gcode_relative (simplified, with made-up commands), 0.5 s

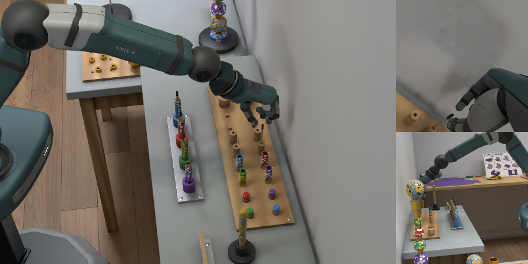R 669 224 115, 10 3 -99, 94 32 10, 7, tips 15 31 124, 16 62 125, 7 43 74. Base. Camera 835 -831 1210, -20 65 -73, 96 27 -2

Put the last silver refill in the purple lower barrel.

G91 G1 X0.9 Y0.9 Z-14.3 A0.0 B0.0 C0.0 S5.2
M100 (thumb) 0.0 2.1 0.0
M100 (index) 0.1 -2.1 0.0
